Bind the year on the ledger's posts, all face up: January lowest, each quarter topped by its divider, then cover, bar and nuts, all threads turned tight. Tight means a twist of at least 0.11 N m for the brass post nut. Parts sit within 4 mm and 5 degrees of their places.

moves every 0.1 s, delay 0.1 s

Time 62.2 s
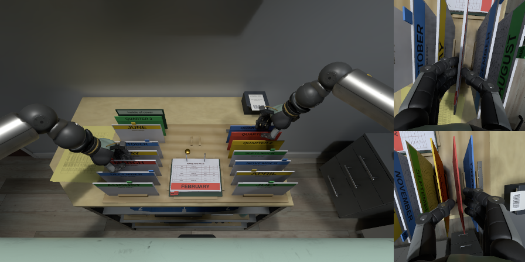C555 R569655357471595511504490599016t500482645i523516646m500516646r477517646e626576286 L431663327529595510502510401002t500511646i523491647m500491647r477492648e365580263 E500555

Lt500487493i500506496m500506496r500507496
Lt500476485i500513493m500512493r500514492
L500498499t500469478i500518491m500517491r500518490
L500494499t500470480i500517492m500516492
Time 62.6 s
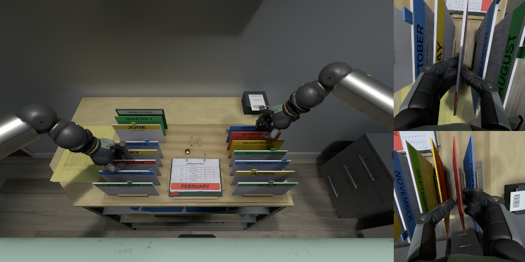C555 R570655356471595511504490599016t500482645i523516646m500516646r477517646e626576286 L431663327529595510502510401000t500509644i523493646m500493646r477494646e365580263 E500555

L500489499e499494504
L500483499
L502478498
L514477496503501496500
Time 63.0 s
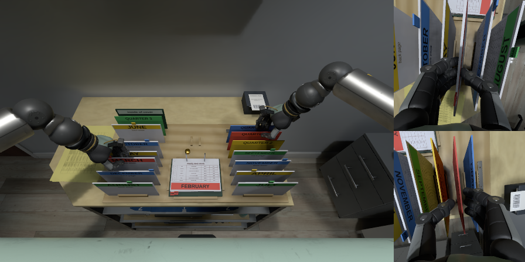C555 R569655356471595511504490599016t500482645i523516646m500516646r477517646e626576286 L431657327529595511502510401000t500508644i523493646m500493646r477494646e364577264 E500555

L528478494506503493500
L540482491509505491500
L547487488510505489500
L550489486511505488500
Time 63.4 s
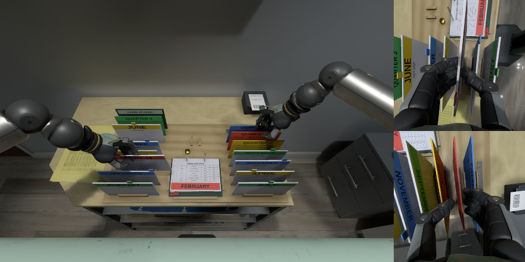C555 R570655356471595511504490599016t500482645i523516646m500516646r477517646e626576286 L445649325540590518498520402000t500508644i523493646m500493646r477494646e363576262 E500555

L549490486513505488500
L545491488514505488500
L540492491515504488500
L535493496516503490500
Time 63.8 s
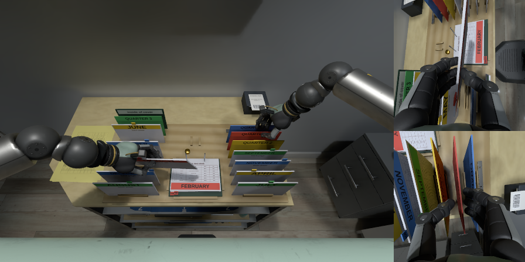C555 R569655357471595511504490599016t500482645i523516646m500516646r477517646e626576286 L466645320556577530497539408000t500508644i523493646m500493646r477494646e362579257 E500555

L529494500517502491500
L523496502518501492500
L518500504518500494500
L515503504519499496500
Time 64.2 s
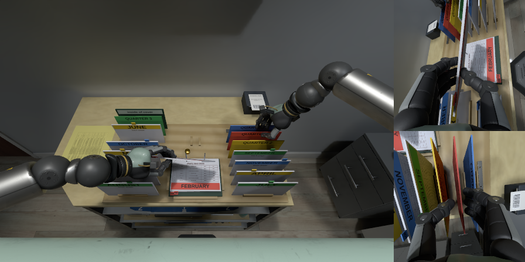C555 R569655357471595511504490599016t500482645i523516646m500516646r477517646e626576286 L478642320566560546501561421000t500508644i523493646m500493646r477494646e363585252 E500555

L513505503519498497500
L510507501519497497500e513526483
L507510500518495498500e516527482
L507514498518494499500e520531479
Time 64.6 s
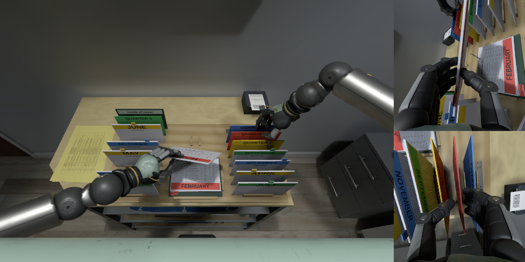C555 R569655357471595511504490599016t500482645i523516646m500516646r477517646e626576286 L483645322566542562506580440000t500508644i523493646m500493646r477494646e368595244 E500555

L507516496518493500500i500518491m500516493e524534477
L507518493518492501500e528535476
L508517492518491501500e531533477
L509518490517491501500
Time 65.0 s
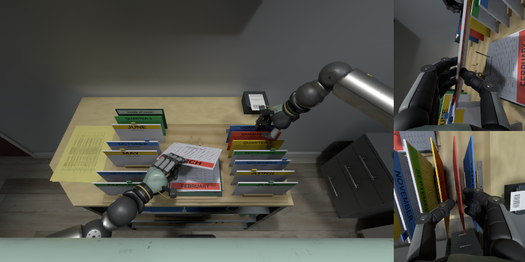C555 R569655357471595511504490599016t500482645i523516646m500516646r477517646e626576286 L486652321559524577511593464000t500508644i523493646m500493646r477494646e377609235 E500555

L510518488516490501500
L510518488516490502500
L510518487516489503500
L509518488515489503500
